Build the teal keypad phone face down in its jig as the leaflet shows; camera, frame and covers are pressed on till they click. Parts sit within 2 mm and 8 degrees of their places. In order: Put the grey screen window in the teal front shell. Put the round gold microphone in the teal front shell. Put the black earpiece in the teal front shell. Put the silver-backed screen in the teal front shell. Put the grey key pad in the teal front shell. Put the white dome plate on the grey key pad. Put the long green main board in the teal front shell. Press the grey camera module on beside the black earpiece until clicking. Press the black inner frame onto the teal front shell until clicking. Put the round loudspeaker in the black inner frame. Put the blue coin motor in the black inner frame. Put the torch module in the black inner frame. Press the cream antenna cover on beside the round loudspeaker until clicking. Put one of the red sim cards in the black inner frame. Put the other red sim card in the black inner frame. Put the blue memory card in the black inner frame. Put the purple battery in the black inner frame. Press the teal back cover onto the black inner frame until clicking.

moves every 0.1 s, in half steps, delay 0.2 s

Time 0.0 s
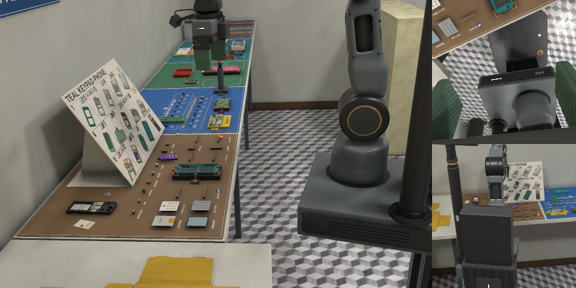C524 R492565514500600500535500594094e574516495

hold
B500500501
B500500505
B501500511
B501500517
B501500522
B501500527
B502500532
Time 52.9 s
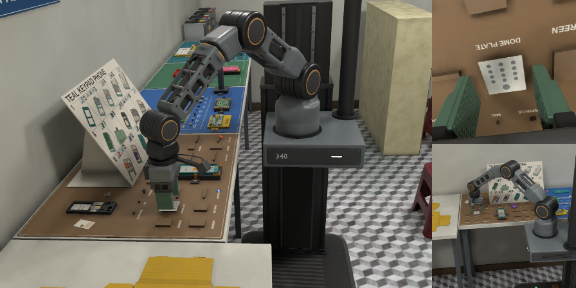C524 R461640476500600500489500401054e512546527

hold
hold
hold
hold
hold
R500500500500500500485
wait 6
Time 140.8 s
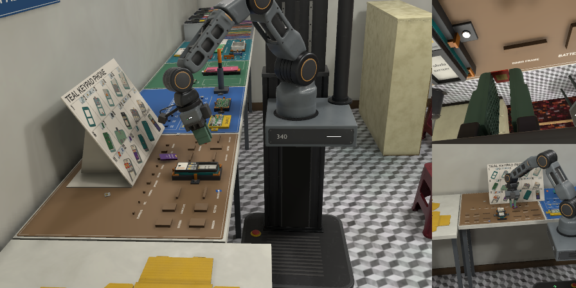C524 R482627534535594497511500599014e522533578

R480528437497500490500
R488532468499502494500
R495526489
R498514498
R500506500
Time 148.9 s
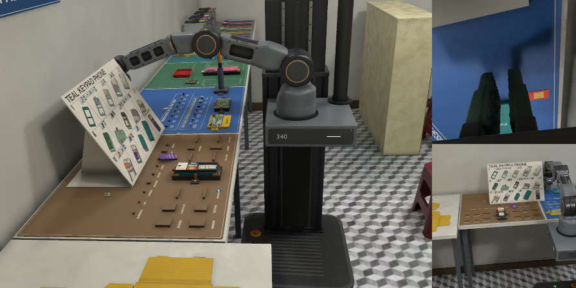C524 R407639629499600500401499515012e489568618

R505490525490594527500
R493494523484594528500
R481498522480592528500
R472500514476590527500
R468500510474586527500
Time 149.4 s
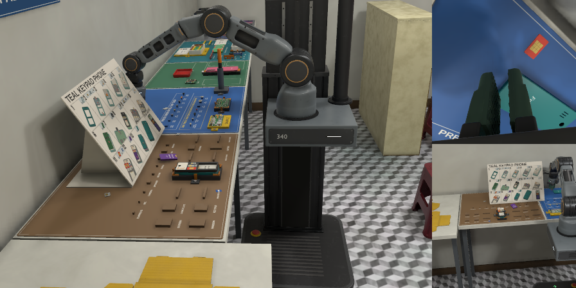C524 R409637635478597502440485578012e496553620

R462502509475570523500
R460504509479552517500
R463504507488528511500
R469504504
R481502504
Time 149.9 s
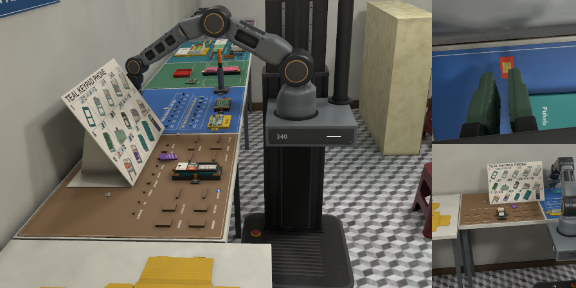C524 R401637638459591504505499600012e496554621

hold
hold
hold
hold
R500500500500500500488
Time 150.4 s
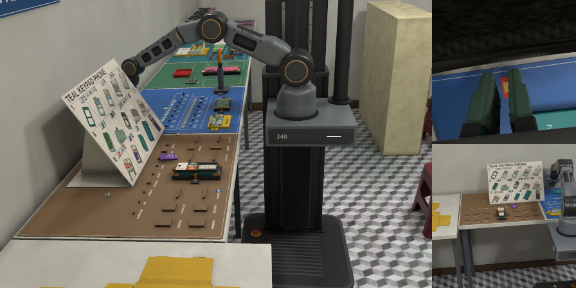C524 R396638639458590504509500600012e494558622

hold
hold
hold
hold
hold
R500508500
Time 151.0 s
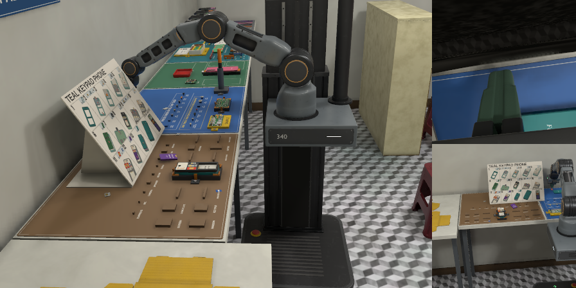C524 R396638639458590504509500600000e494558622

R498522502500502500500
R498528502500504500500
R500520502
R500508500
R500504500
hold
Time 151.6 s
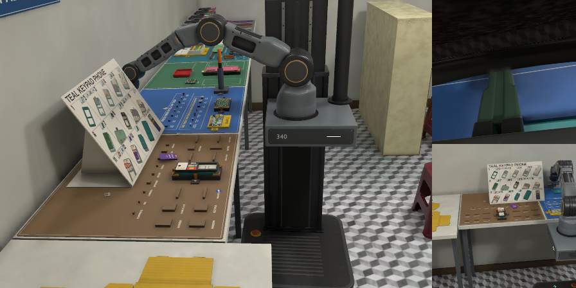C524 R396642639458590505511500599000e492561622

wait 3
R501504496
R501504490
R507506481501500496500
R513508476499500494500
R519512476498500488500
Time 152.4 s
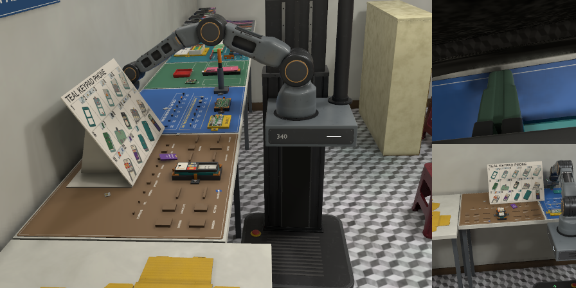C524 R396642638458590505511500599000e492560622

R525514481498500482500
R530516486497500477500
R534516490497500477500
R535516493497500475500
R535516493497500475500
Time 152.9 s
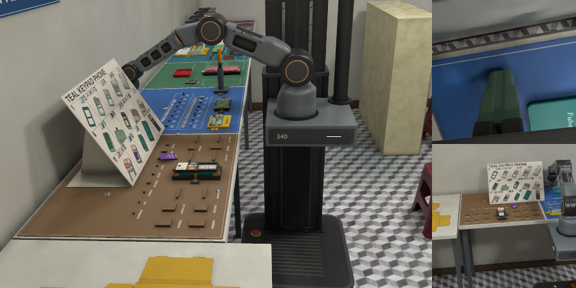C524 R402643634469595503511500599000e493559620

R537516495497498475500
R537516495497498475500
R537514495497500475500
R537512495497500477500
R537510497496500481500
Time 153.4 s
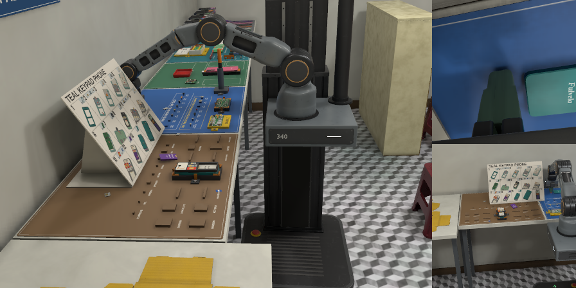C524 R410643633489599501511500599000e492560619

R537508497
R537506497501500494500
R537506497
R534506499
R536506499
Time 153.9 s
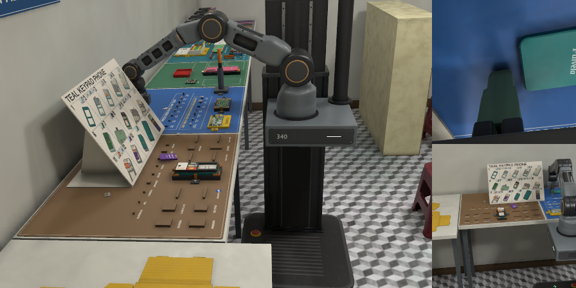C524 R419644632500600500511500599000e494557619

R536506501
R536506503
R536506505
R536506505
R536506505
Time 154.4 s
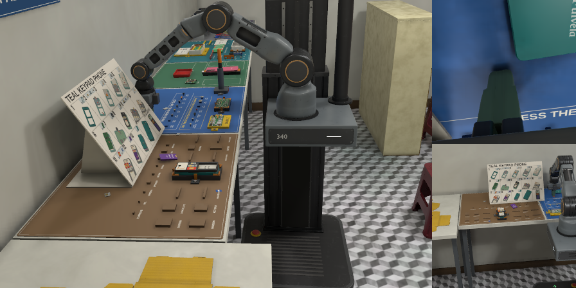C524 R427644632500600500511500599000e498550619

R536506505
R535506507
R535506507
R536506505
R536506503
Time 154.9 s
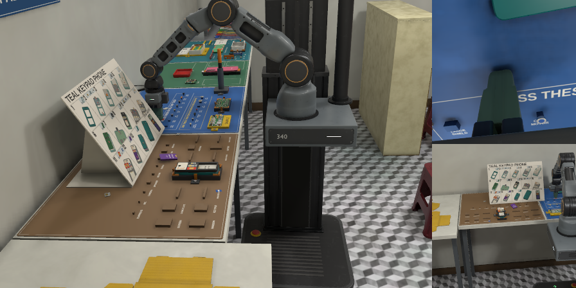C524 R436644634500600500511500599000e502544620

R536506501
R536506499
R537506497
R537506495
R537506495
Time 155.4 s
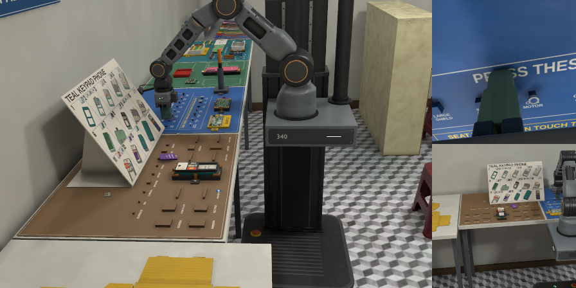C524 R444644634500600500511500599000e507539620

R535506495
R533506492498496500500
R528506486498492500500
R521506479500488500500
R514506472500484500500
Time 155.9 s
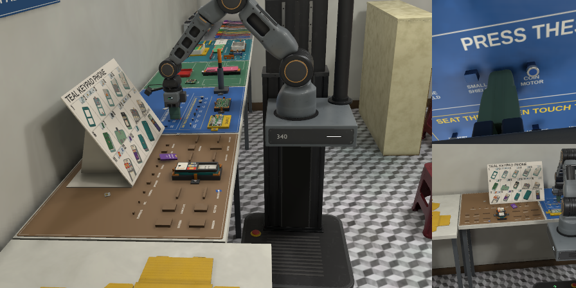C524 R453644632500600500509500600000e511535619

R509506467500482500500
R507506467500482500500
R505506466500480500500
R504506468500480500500
R504506474500484500500
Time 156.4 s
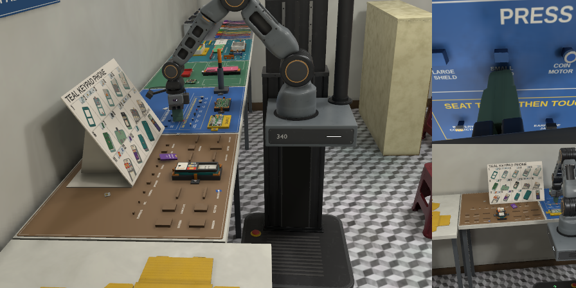C524 R455644625500600500494500600000e513533616

hold
R503506494
hold
hold
R503506490498494500500
R505506480498486500500
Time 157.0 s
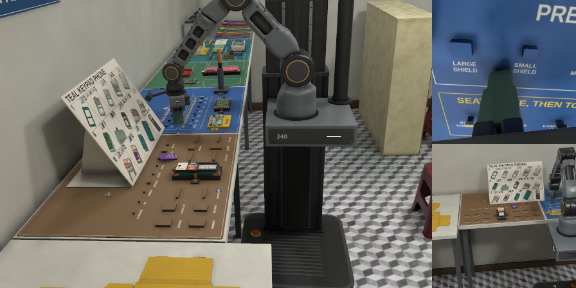C524 R456644622500600500486500599000e514532614

R506506471500480500500
R504506468500478500500
R506506469500478500500
R506506469500478500500
R506506469500476500500
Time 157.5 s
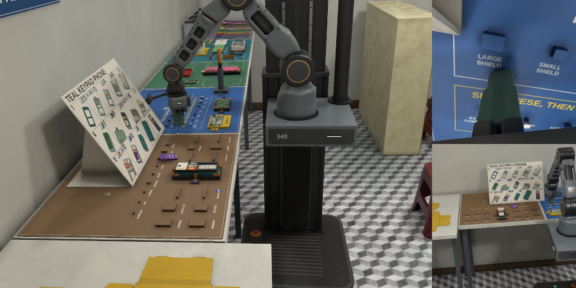C524 R457644616500600500471500596000e514532612

R506504469498476500500
R508504473498474500500
R507504475500472500500
R509506479500470500500
R511504481500468500500
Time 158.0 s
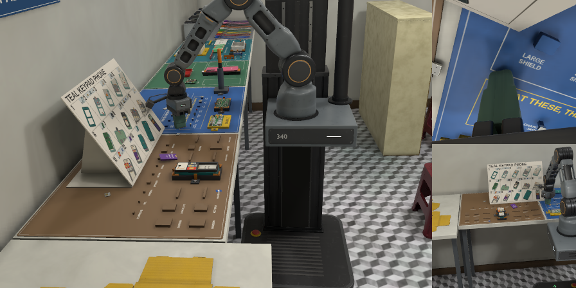C524 R458644609500600500451500587000e515531609

R512504484498466500500
R510504483498466500500
R510506483500466500500
R512506484500466500500
R512504484500464500500
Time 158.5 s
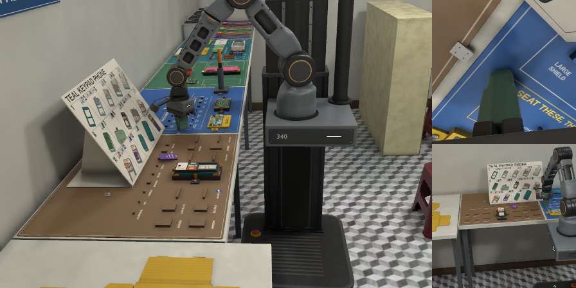C524 R461644605500600500429500570000e516530607

R512504486500466500500
R512506486500466500500
R514506484500466498500
R514506484500466498500
R514506484498466500500
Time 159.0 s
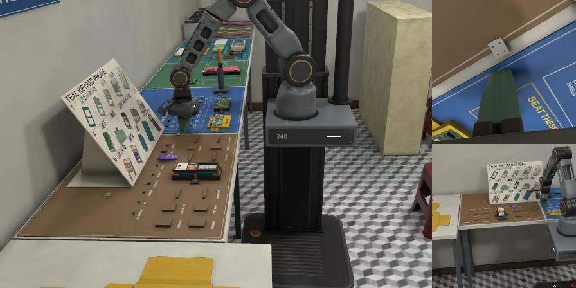C524 R463644602499600500411499545000e518529605

R514504486498468500500
R512506486500470498500
R510506487500474498500
R509504491500480500500
R507504495500488500500
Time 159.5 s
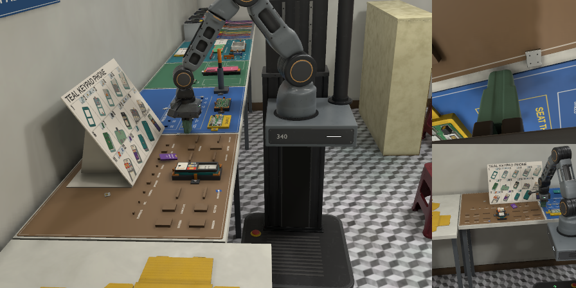C524 R466644598500600500402500518000e519528604

hold
R502506498
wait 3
R501506492498502500500
R500506486498504500500
R498506484500506500500
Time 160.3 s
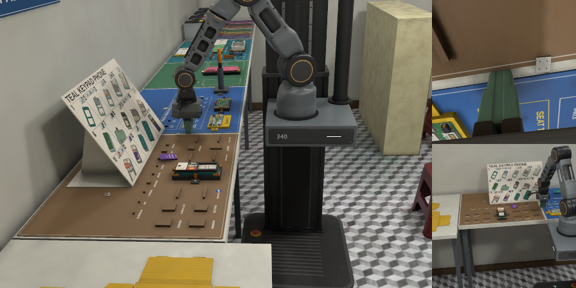C524 R467644597500600500401500511000e520528603

R498506486500506498500
R499506490
hold
R500500498
R500492498498500500524
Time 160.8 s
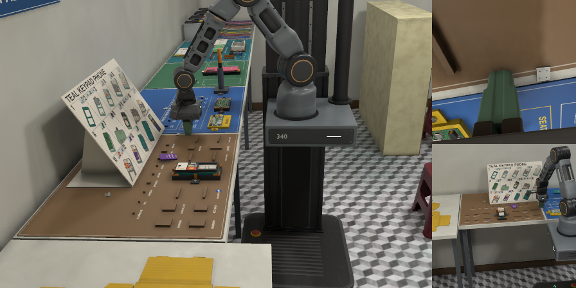C524 R467644594500600500401500515000e519528602

R499482496496500501500
R499476496490498503500
R497480492477496503500
R496486487467494504500
R494492485473494504500
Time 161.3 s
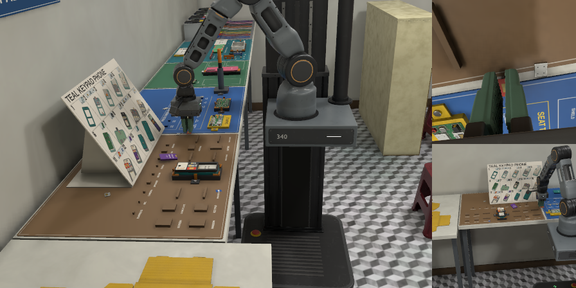C524 R467640593499600495401500514012e522527602

R494494487486498502500
R497496492
hold
R500500500
hold
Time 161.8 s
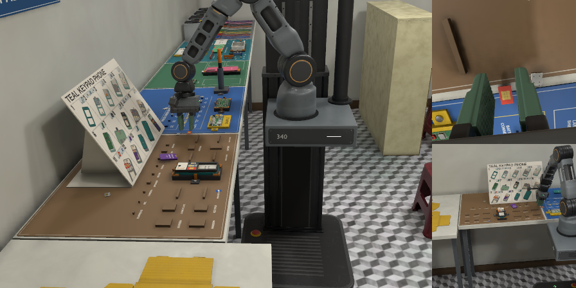C524 R466638590498598479401500512024e523526605

hold
R502516500
R504530501
R504530501
R502518500500500502500
R502508500
R500504500
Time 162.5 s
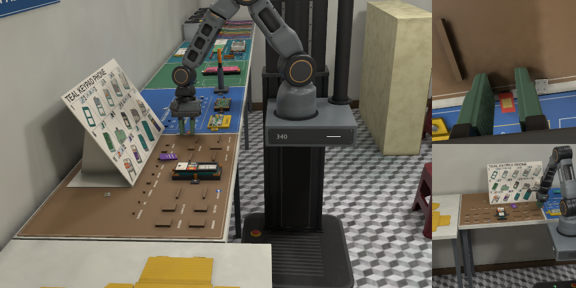C524 R466643591498598479401500512024e520528605

hold
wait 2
R500504500500500500489
hold
hold
R498504500
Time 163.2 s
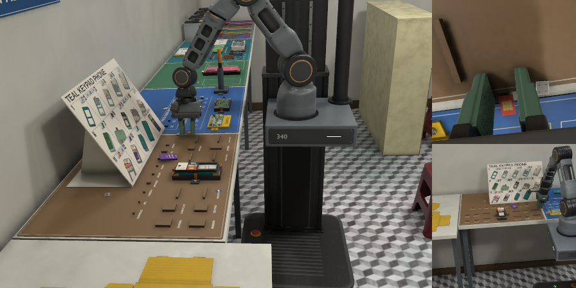C524 R466644591497598479401500512023e520528605

R496504499500498500497
hold
R498492500500498502500
R500470500500494502500
R504442482500480500500
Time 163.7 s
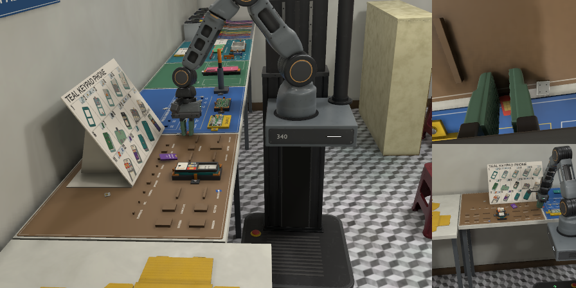C524 R466644591498598480401500511014e519528605

R510420453500460500500
R515428417500442500500
R521458390500430500500
R524486372500422500500
R526498366500416498500
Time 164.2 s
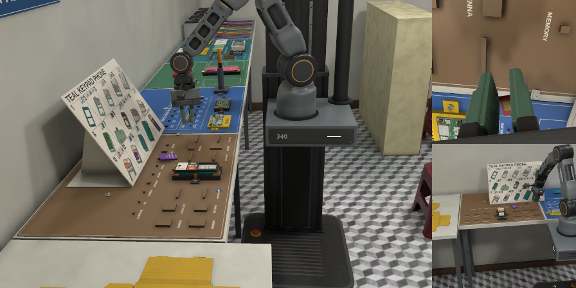C524 R468628579504598480402499479014e528523602

R526500366500414498500
R526502366498414500500
R524502366498418500500
R524502368498424500500
R523508376500434500500
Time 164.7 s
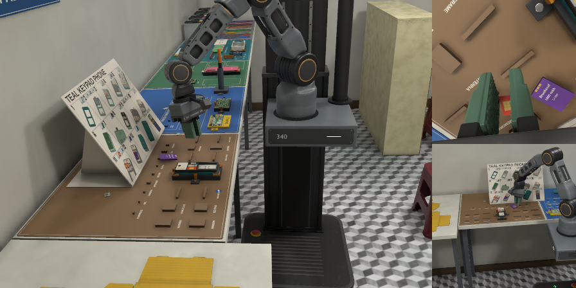C524 R475627545517598488443500418014e525528587

R519520394500448500500
R512530427498464500500
R505536462498480500500
R502528488
R500516498
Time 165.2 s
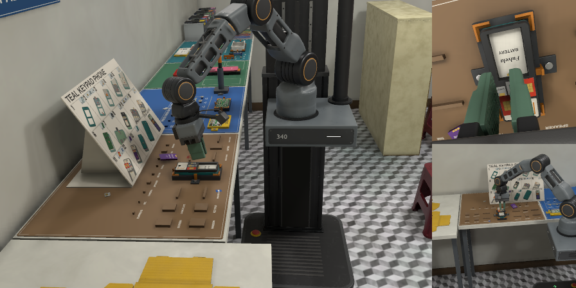C524 R479632519521598498488500401014e522538570

R500504500
hold
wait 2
R500504500500502500500
R500508500500504500500
R502508500
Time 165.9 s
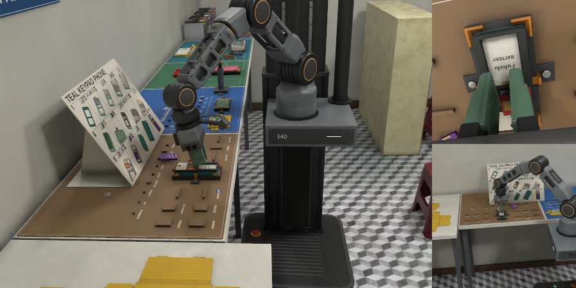C524 R479634518521598498489500401014e521540569

hold
hold
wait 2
R500500500500500500506
hold
hold
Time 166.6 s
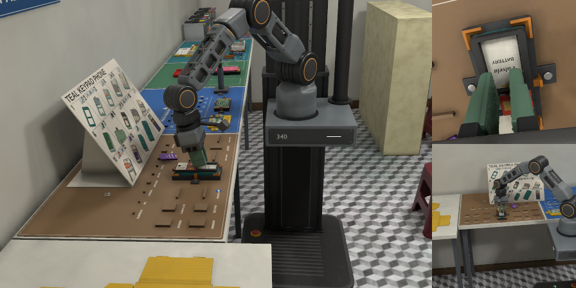C524 R480636518521598497487500401014e521540568

hold
R500494500
R500484500
R500482500
R500488500
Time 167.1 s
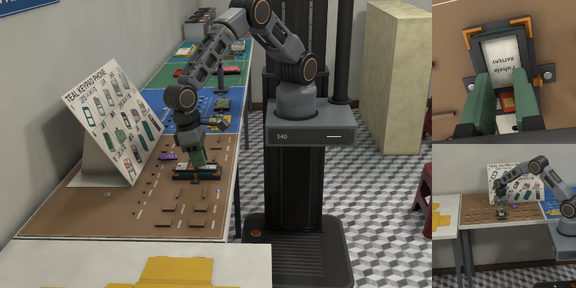C524 R480635518521598497487500401020e521540568

hold
hold
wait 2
R510494483500498502480
R526488461499492506500
R546492430498480514500
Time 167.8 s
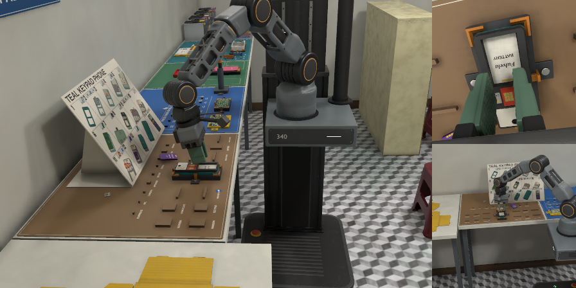C524 R480633518521598497487500401020e522539569

R561502407499468524500
R563518406501466524500
R553528420501470522500
R529536453500482514500
R511536481499492506500
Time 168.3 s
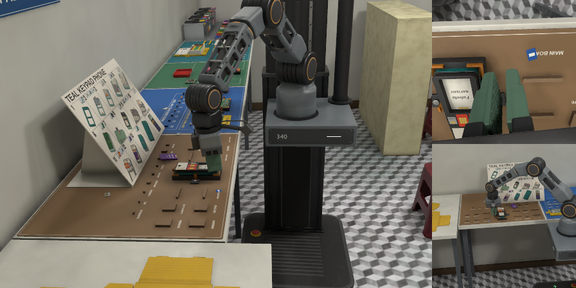C524 R491633500507600500507499400004e530540561

R500524498
hold
hold
hold
hold
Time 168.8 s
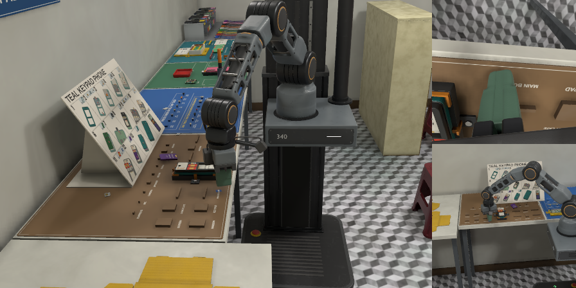C524 R495640494500600500516500401000e531544556

R502514500
R502526500
R502528500500502500500
R500516498
hold
R500504500
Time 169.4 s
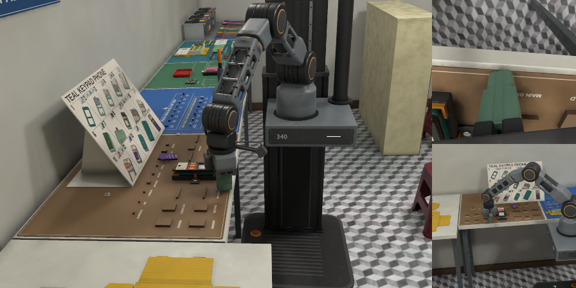C524 R495643494500600500515500401000e531546554

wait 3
R502504500500502500500
R504504499500508500500
R511506495500516500500
R515506494500522500500
R517506494500524498500
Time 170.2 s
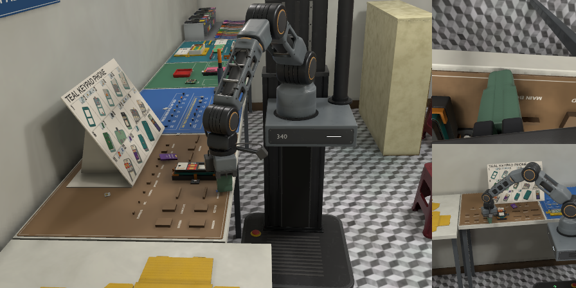C524 R496644494500600500513500401000e531546554

R515506494500524498500
R513506496500520498500
R510506497500516500500
R508506499500510500500
hold
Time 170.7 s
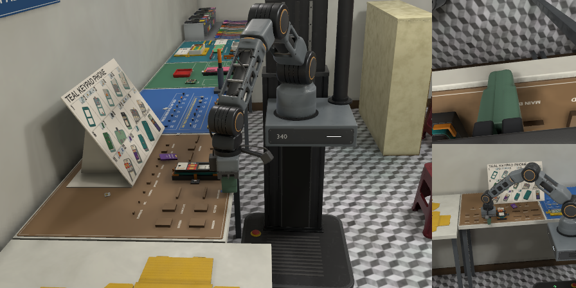C524 R499644492500600500493500400000e533546554

hold
R502506500
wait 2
R506506499
R512506500
R516506500
R514506500
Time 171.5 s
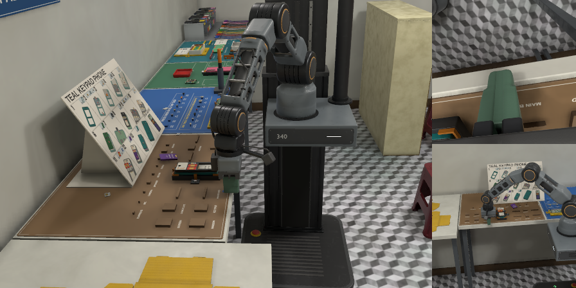C524 R500644492499600499489499401000e533546553

hold
hold
R502500500
R504494501500500498520
R504486501
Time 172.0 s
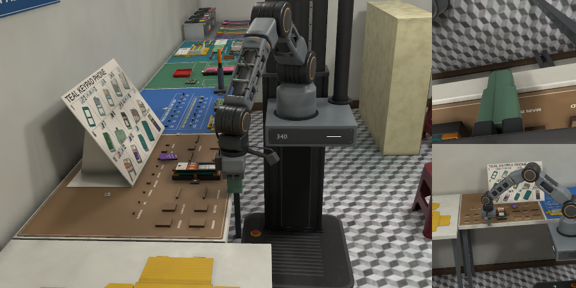C524 R502644492499600499489499401000e534545553

R504478501
R506480499
R508488497
hold
hold
